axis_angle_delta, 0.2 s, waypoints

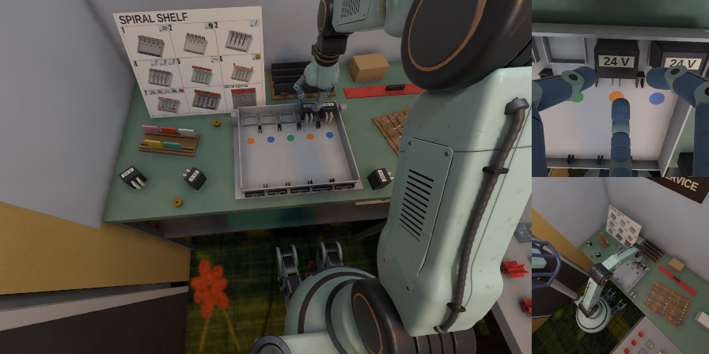R 525 10 98, 1 1 -100, -47 -88 -1, 39, tips 0 -33 145, 28 19 146, -13 8 145. Base. Camera 40 205 602, 42 -4 -91, -9 -100 0

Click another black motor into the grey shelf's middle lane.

position: -3.8 -2.7 2.4; rotation: 0.00 0.04 1.00 13.5; gripper: 6.2; thumb: 0.0 -0.7 0.1; index: 0.6 0.2 0.1; middle: -2.2 1.2 0.2
base: 0.0 0.0 0.0
